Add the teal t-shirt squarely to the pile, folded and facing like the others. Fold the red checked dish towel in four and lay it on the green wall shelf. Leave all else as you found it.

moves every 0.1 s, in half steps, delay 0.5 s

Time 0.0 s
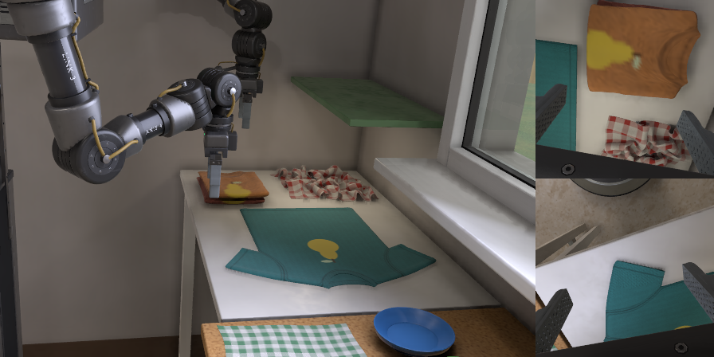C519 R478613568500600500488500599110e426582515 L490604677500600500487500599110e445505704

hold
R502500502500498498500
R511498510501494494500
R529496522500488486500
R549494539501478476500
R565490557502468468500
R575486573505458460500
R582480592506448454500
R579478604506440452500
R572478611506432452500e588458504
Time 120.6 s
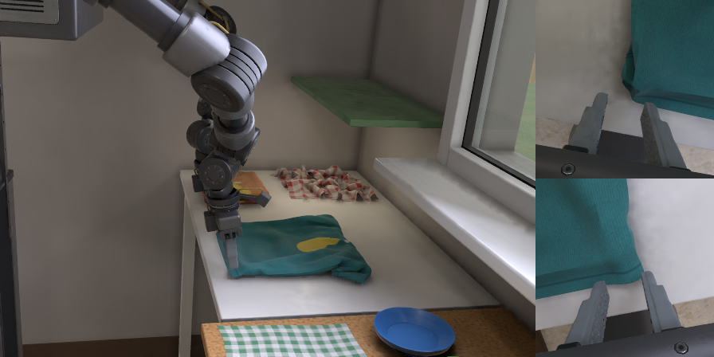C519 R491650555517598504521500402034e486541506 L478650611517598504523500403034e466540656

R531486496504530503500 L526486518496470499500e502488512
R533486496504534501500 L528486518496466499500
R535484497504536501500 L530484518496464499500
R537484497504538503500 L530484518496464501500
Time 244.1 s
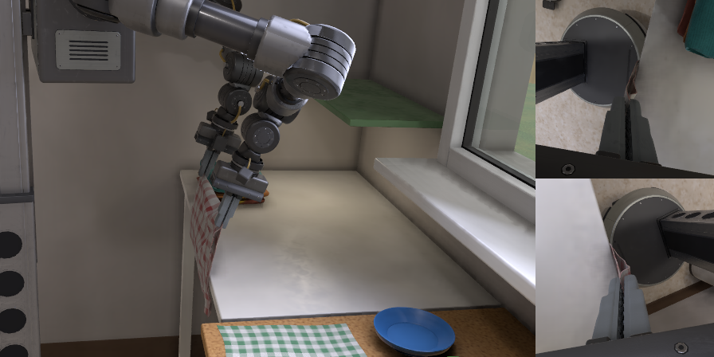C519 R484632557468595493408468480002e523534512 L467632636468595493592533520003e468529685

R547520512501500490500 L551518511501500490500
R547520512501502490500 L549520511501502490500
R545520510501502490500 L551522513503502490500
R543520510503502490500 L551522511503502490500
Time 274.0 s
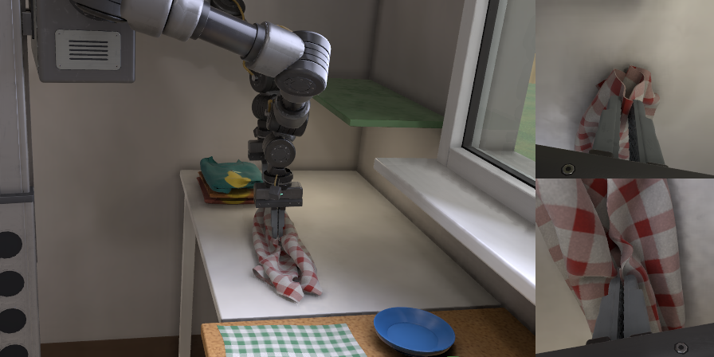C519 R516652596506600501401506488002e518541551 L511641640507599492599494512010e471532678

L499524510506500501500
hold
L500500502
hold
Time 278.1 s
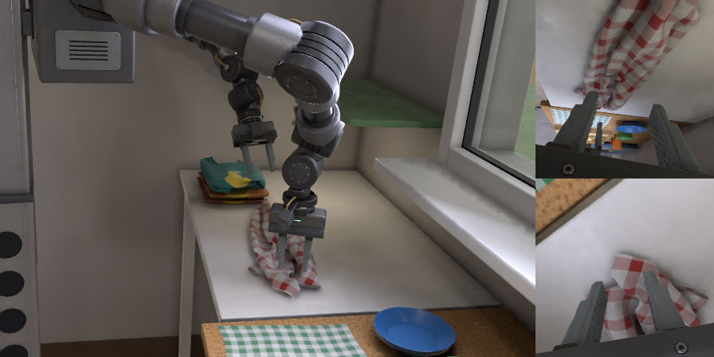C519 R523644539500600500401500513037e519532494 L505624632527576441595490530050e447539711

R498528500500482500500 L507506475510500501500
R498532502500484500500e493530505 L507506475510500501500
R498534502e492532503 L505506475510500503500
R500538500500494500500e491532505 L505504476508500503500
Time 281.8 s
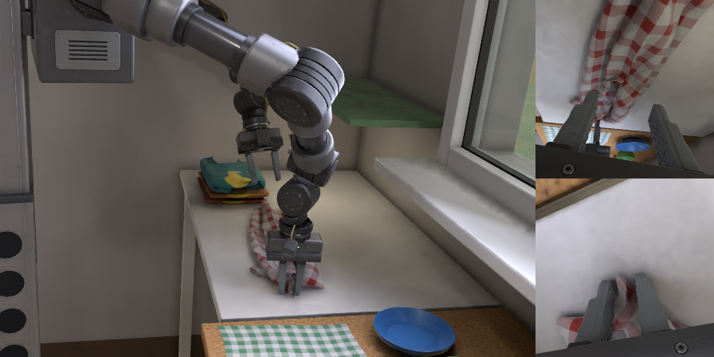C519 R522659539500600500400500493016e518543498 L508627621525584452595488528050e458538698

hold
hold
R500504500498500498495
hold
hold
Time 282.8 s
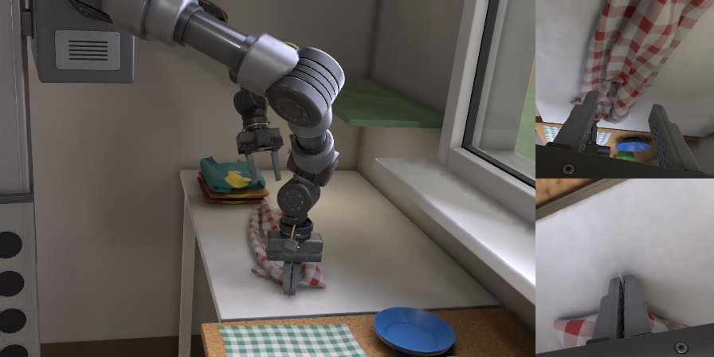C519 R523659539500600500400500493003e518543498 L508627621525584452595488528050e458538698

R500478500500498500500
R500454502500494500500
R499434506500492500500
R499430508500490502500
R499428508500490500500
R499430508500488500500e509452493
R499432508500486500500e509450495
R499434510500482502500e508454499
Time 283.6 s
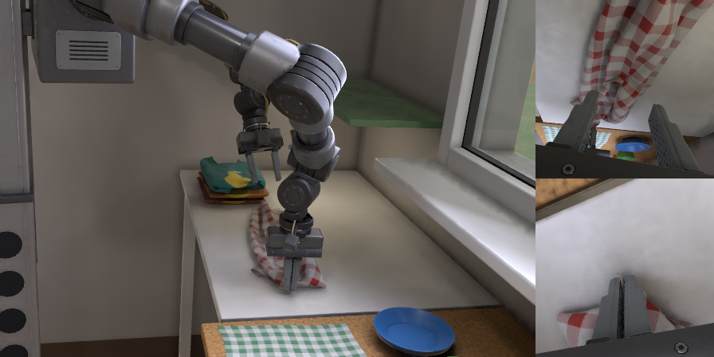C519 R523655539500600500400500491003e518540497 L509627621525584452595488528050e458538698

R498432512500480502500e508452501
R498432514500480500500
R498432514500478500500 L500498500
R496434516500476500500
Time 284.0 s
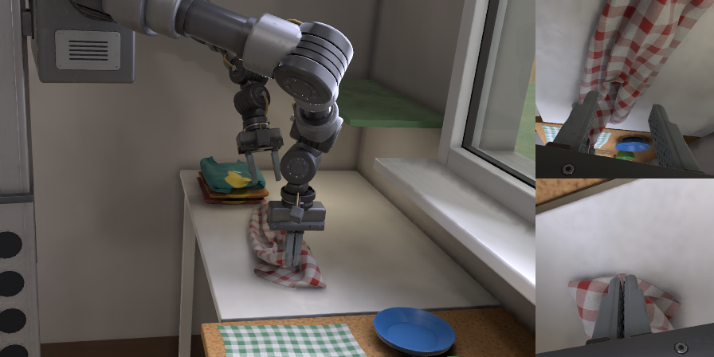C519 R522641541501600500401501484003e520531494 L508627621525584452595488528050e458538698

R498434518498472500500
R498436518498472500500
R497434522500470502500
R497434522500470502500
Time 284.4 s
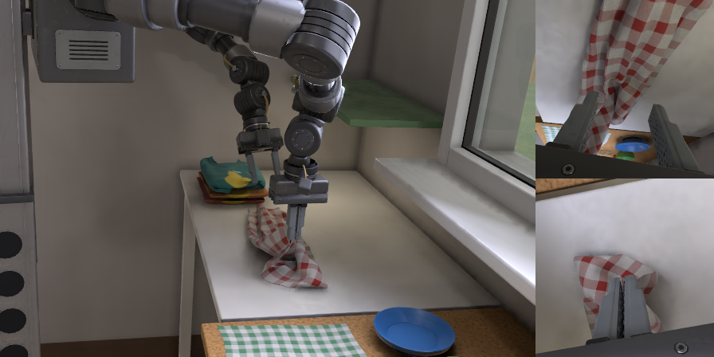C519 R522627543500600500404500471003e521521494 L509627621525584452595488528050e458538698

R497434522500468500500
R497436522500468500500e502450516
R497436522500468500500
R497436522500470500500
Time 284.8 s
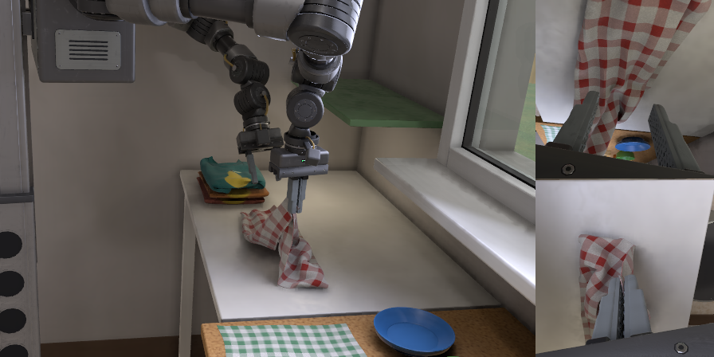C519 R522614546501600500411500454003e522513495 L509627621525584452595488528050e458538698

R497434524500470500500
R497436522500472502500
R499436522500472502500
R497438522500472500500e493450519
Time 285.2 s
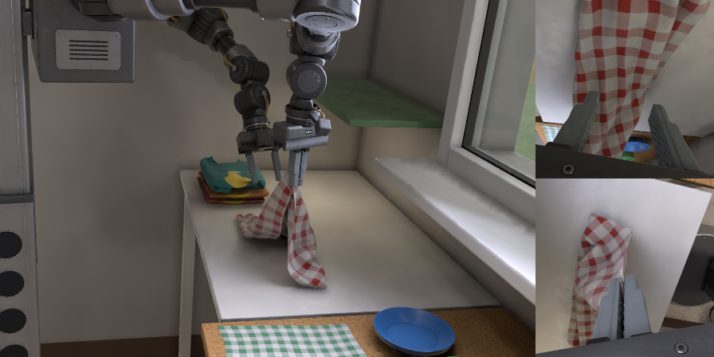C519 R521599551500600500425500434003e522501498 L509627621525584452595488528050e458538698

R497438524500472500500e489434525
R497438524500472500500e487434524
R499440524500472500500e487446520
R499442524500474500500e488456516
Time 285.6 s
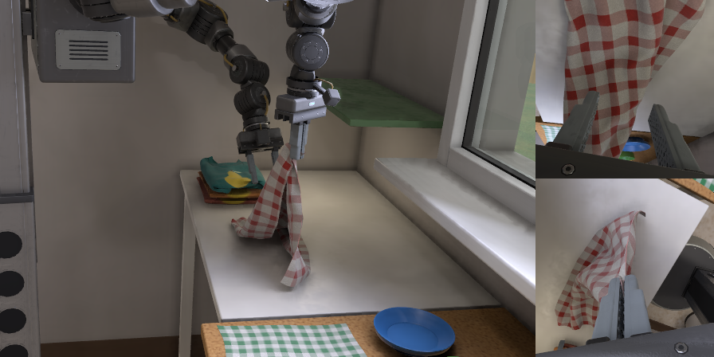C519 R521588555500600500438500422003e522495499 L509627621525584452595488528050e458538698

R499444524500474500500
R499446522500474500500
R497448522500476500500
R497450522500476502500e483454520
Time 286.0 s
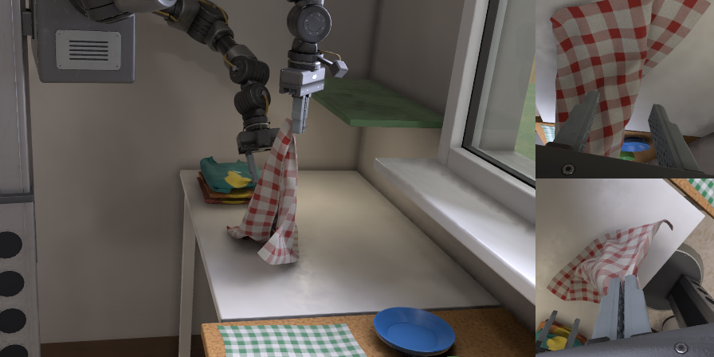C519 R520575560500600500454500411003e520483503 L509627621525584452595488528050e458538698

R499452522500478500500e479446521
R499454522500478500500e479452521
R497458520500480500500
R500462518500480500500
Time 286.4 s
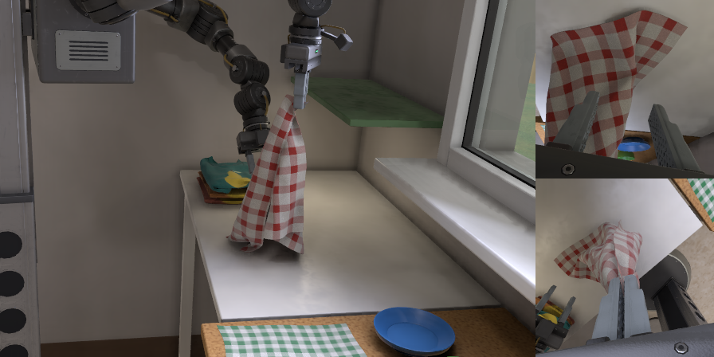C519 R520563565500600500473500404003e517473507 L509627621525584452595488528050e458538698

R501476510500488500500
hold
hold
hold
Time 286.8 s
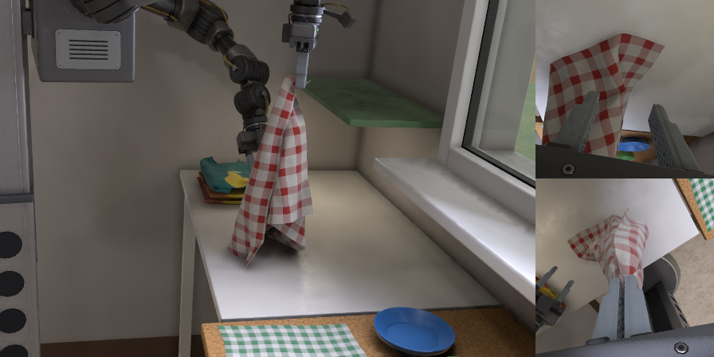C519 R520553569500600500488500401003e513464511 L509627621525584452595488528050e458538698

hold
hold
hold
hold
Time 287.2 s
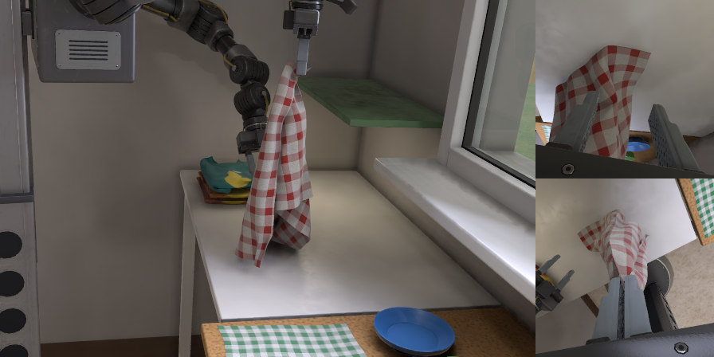C519 R520549571500600500495500400003e512462512 L509627621525584452595488528050e458538698

hold
hold
hold
hold
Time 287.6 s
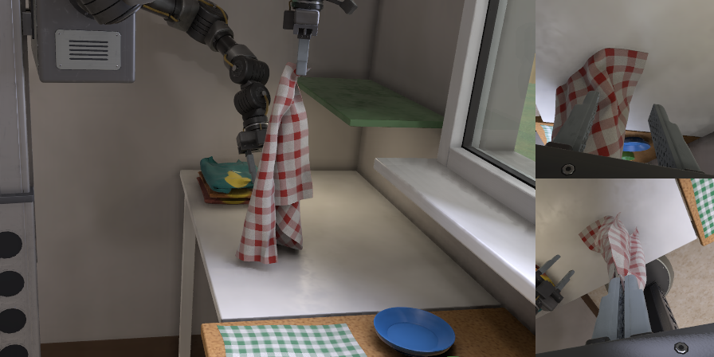C519 R520549571500600500495500400003e512462512 L509627621525584452595488528050e458538698

hold
hold
hold
hold
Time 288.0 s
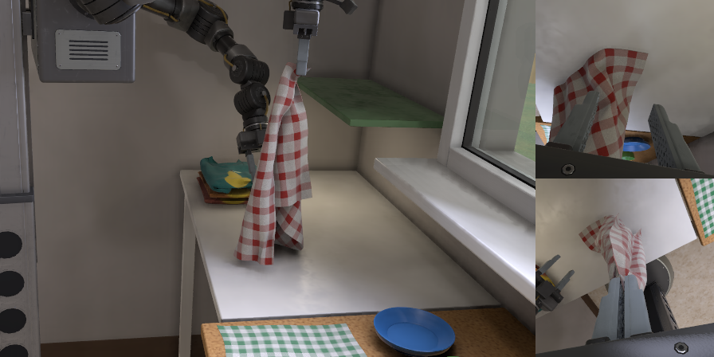C519 R520549571500600500495500400003e512462512 L509627621525584452595488528050e458538698

hold
hold
hold
hold
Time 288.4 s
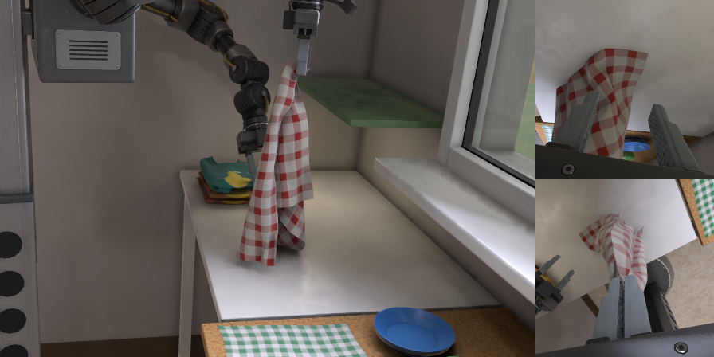C519 R520549571500600500495500400003e512462512 L509627621525584452595488528050e458538698

hold
hold
hold
hold
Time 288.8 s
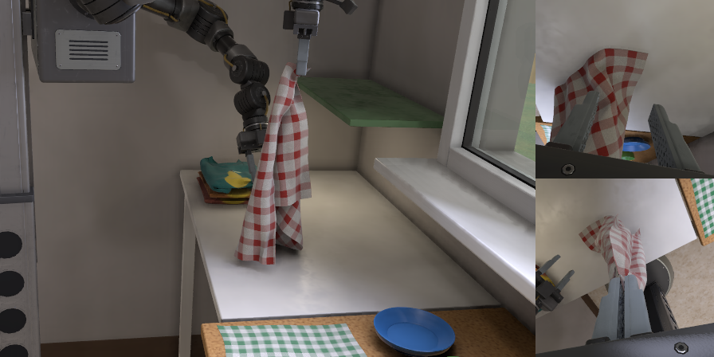C519 R520549571500600500495500400003e512462512 L509627621525584452595488528050e458538698

hold
hold
hold
R501498496500488500500
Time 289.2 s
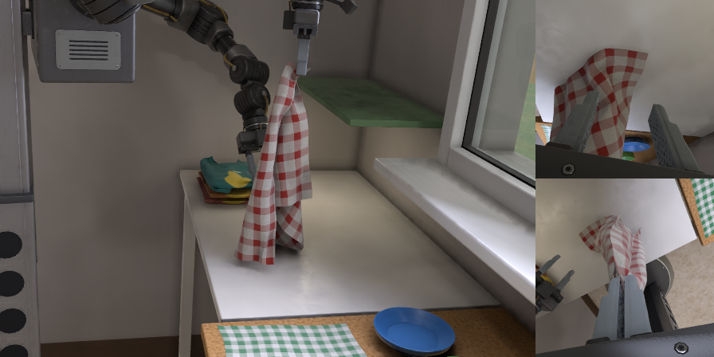C519 R520549571500600500495500400003e512462512 L509627621525584452595488528050e458538698

R501496492500476500500
R501494490500470500500
R503494490500468500500 L500498498
R504494488500466500500 L501494492494502499500
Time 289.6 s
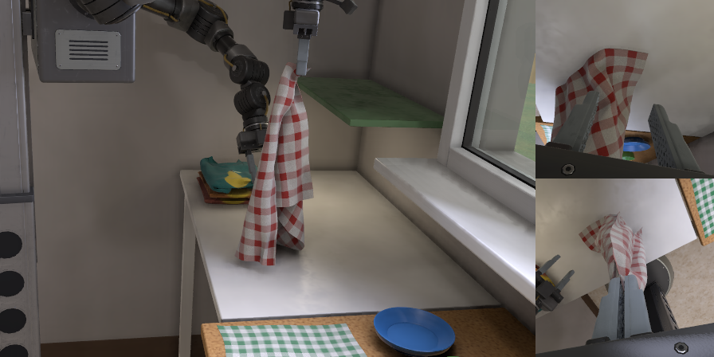C519 R520549571500600500495500400003e512462512 L509627621525584452595488528050e458538698

R504494488500464500500 L504488486490502499500
R504494488500464500500 L504486482486502500500e497500504
R504494488500462500500e491490491 L503484478486502500500
R504494486500460500500 L503482476484504500500
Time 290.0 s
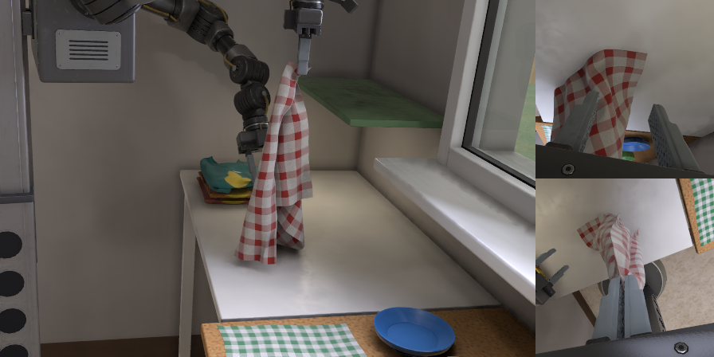C519 R520549570500600500508500400003e512462511 L509627621525584452595488528050e458538698

R502494486500458500500 L503480476484504500500
R502494486500460500500 L505480476482502500500
R504494486500460500500 L505480475482502498500
R504494486500460500500 L505480475482504498500
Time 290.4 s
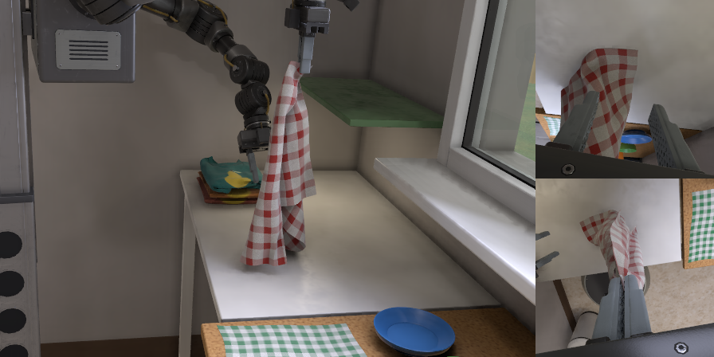C519 R521547568500600500534500406003e511461508 L509624618524580446596490528050e458539699

R504494486500458500500 L505478475482504500500
R504494484498458500500 L506478473480504499500
R504494486498458500500 L506478473480504499500
R504494486500460500500e491492491 L505478475480504497500
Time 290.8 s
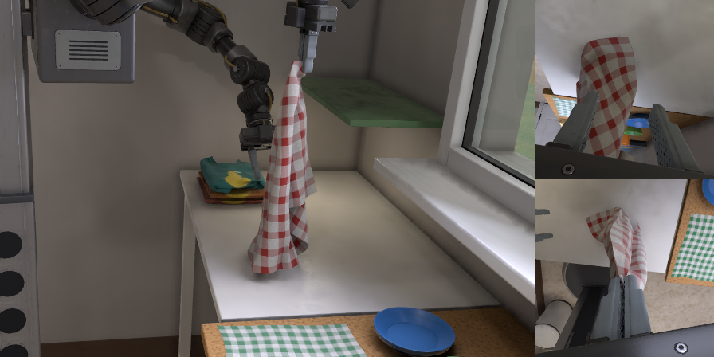C519 R522546565500600500559500419003e510460505 L510621613523574436596493527050e456541699

R504492488500462500500 L505478476482502500500
R504492488500462500500 L505480478482502500500
R502494488500462500500 L505478476482502498500
R504496488500466500500 L503482478484504498500
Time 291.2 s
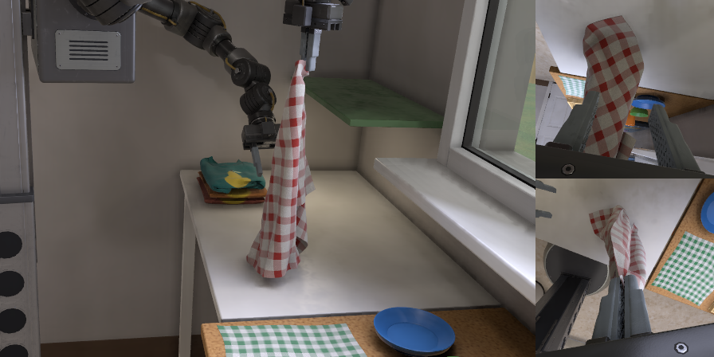C519 R522545562500600500577500437003e509460504 L511617609522566428597495525050e456543699

R504496488500468500500 L505482478486504500500
R503494490500470500500 L504482482486502500500
R501494490500472500500 L502486484488502498500
R501496494500482500500 L501490490492502499500
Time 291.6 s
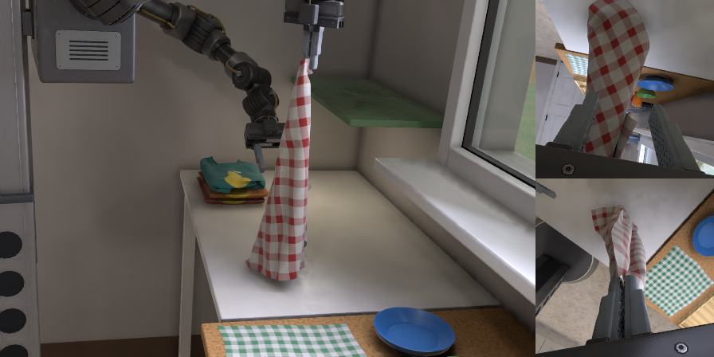C519 R523544560500600500593500463003e507458501 L513612603521555419597498524050e455547698

hold
hold
hold
hold
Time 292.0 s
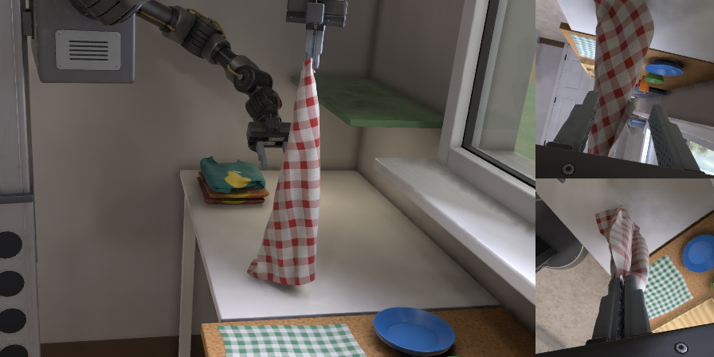C519 R524543558500600500598500482003e507458500 L513609600519547414598500522050e455549697

hold
L498500500
hold
hold
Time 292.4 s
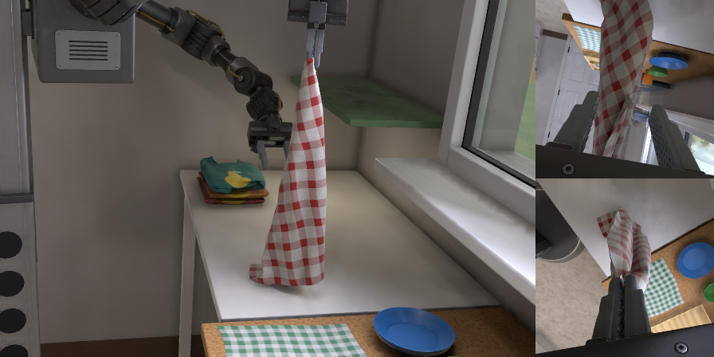C519 R524543557500600500599500490003e506458499 L514608598519544412598500521050e455549696

hold
hold
hold
hold
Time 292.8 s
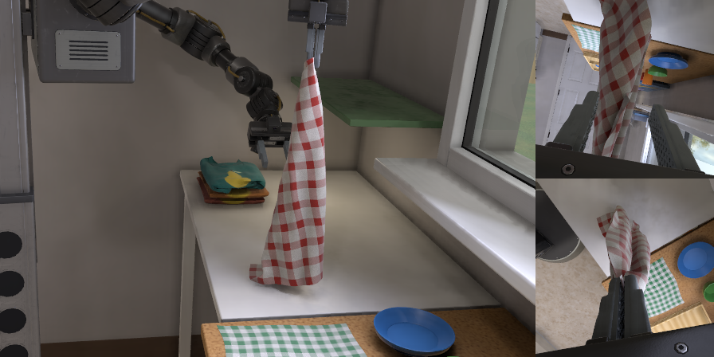C519 R524543557500600500599500490003e506458499 L513608598519544412598500521050e455550696

hold
hold
hold
L508498487498500500482
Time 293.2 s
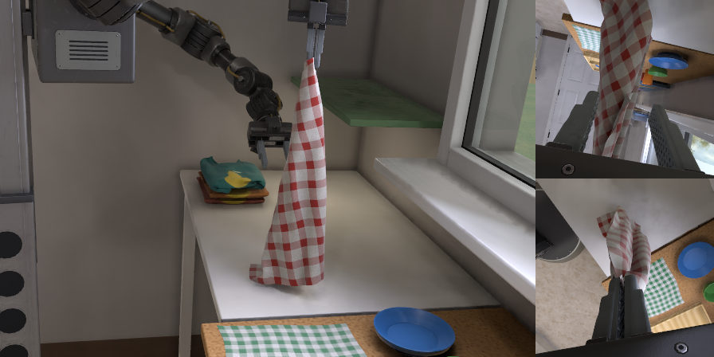C519 R524543557500600500599500490003e506458499 L513608598519544412598500521050e455550696

L516498472496500499500
L522496459494500499500
L524496457494500499500
L524496455494500497500
L522498457e520504460
L521498461496498499500e517502462
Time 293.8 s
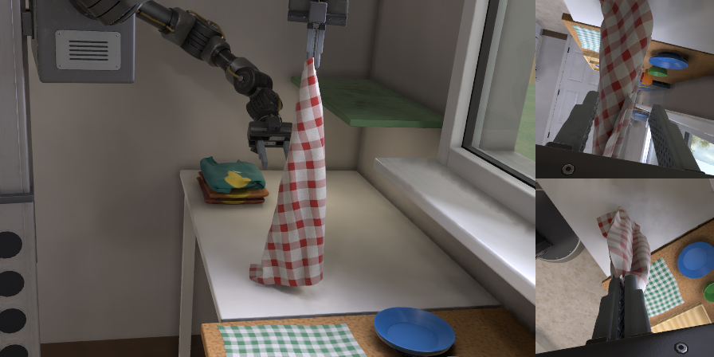C519 R524543557500600500599500490003e506458499 L514608597519543412598500521050e456550694

L519496466496498499500
L511498479
hold
hold
